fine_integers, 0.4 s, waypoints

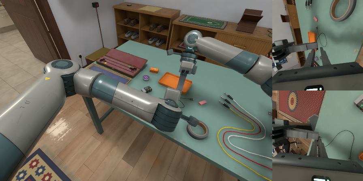R 514 -260 128, -50 28 -82, 71 -41 -57, 6. L 515 -232 128, 71 -41 -57, -50 29 -82, 24. Camera 137 -14 583, 70 -10 -70, -14 -99 0
51440,-26023,12796,-22353,-12943,4105,575,51468,-23161,12759,-12178,21124,-10979,2414

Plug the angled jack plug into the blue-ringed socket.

51421,-26025,12801,-22367,-12913,4131,0,51723,-23339,12607,-12128,21072,-11017,14
